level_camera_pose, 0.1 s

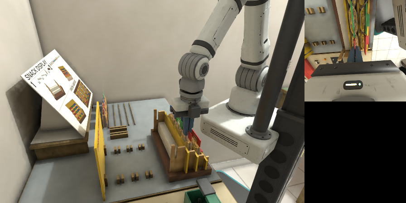R 119 376 525, 0 100 0, 97 0 23, 2. Base. Camera 537, 0 45 89, 100 0 0
R530594381500600500597500523002 B500500500

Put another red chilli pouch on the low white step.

R530596381500600500597500523000
